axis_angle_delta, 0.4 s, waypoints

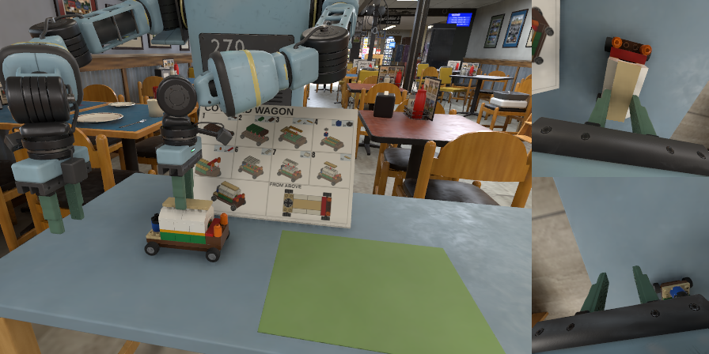R 584 -250 115, 1 -1 -100, -100 5 -1, 40. L 475 -73 113, 2 0 -100, 100 -5 2, 31. Base. Camera 1044 137 401, -92 -7 -37, -9 100 2

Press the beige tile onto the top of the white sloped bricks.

right position: 0.0 0.0 0.0
left position: 0.3 0.0 -0.3; gripper: 0.1
base: 0.0 0.0 0.0
